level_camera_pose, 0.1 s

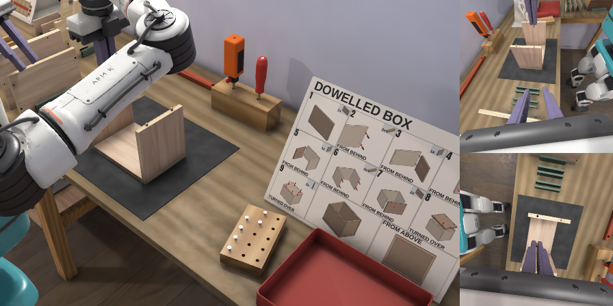R -262 591 946, 1 100 -1, 63 0 77, 4. L -506 628 1085, 58 77 -27, -42 0 -91, 34. Base. Camera 812, 1 65 76, 100 -1 0
R434648486501600499563500577004 L374657521558577473458500409034 B500500500

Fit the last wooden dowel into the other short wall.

R424649494501600500563499577000
